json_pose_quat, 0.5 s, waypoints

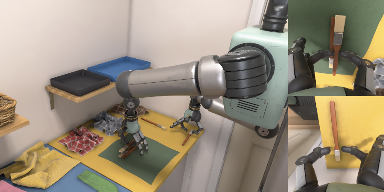R 343 -290 832, 1 0 -100, 100 8 1, 25, tips 0 -23 128, 23 101 130, 0 20 131, -23 101 131. L 531 16 832, -4 0 -100, 100 2 -4, 12, tips 0 17 129, 23 -82 143, 0 -13 130, -23 -82 143. Base. Camera -24 854 1549, 47 -79 -41, -84 -54 8
{"right": {"position": [0.343, -0.290, 0.832], "rotation": [0.004, 0.678, 0.735, 0.005], "gripper": 0.025, "thumb": [0.000, -0.023, 0.128], "index": [0.023, 0.101, 0.130], "middle": [0.000, 0.020, 0.131], "ring": [-0.023, 0.101, 0.131]}, "left": {"position": [0.531, 0.016, 0.832], "rotation": [0.013, -0.699, -0.715, 0.013], "gripper": 0.012, "thumb": [0.000, 0.017, 0.129], "index": [0.023, -0.082, 0.143], "middle": [0.000, -0.013, 0.130], "ring": [-0.023, -0.082, 0.143]}, "base": [0.000, 0.000, 0.000]}

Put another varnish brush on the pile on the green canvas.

{"right": {"position": [0.345, -0.290, 0.801], "rotation": [0.004, 0.675, 0.738, 0.005], "gripper": 0.026, "index": [0.023, 0.103, 0.129], "middle": [0.000, 0.020, 0.130], "ring": [-0.023, 0.103, 0.129]}, "left": {"position": [0.533, 0.017, 0.814], "rotation": [0.013, -0.698, -0.715, 0.014], "gripper": 0.000, "thumb": [0.000, 0.014, 0.127], "middle": [0.000, -0.009, 0.128]}}
